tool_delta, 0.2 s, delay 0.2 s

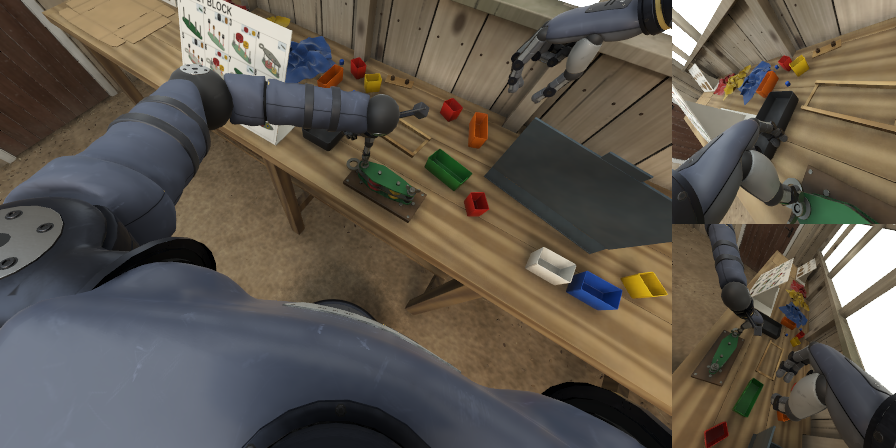R 329 294 385, 0 100 0, -68 0 73, 24, tips 15 27 124, 23 66 126, 6 66 125, -10 40 66, -22 39 59. L 72 546 489, 0 100 0, 26 0 -97, 68, tips 12 -7 124, 24 -90 125, 6 -90 125, -10 -40 66, -21 -39 60. Base. Head 20 66. Camera 1478, 0 91 41, 100 0 0

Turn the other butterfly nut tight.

R499500500500500500501t500500500i500500500m500500500r500500500l500500500 L506518500500500500502t507503500i500500500m500500500r500500500l500500499
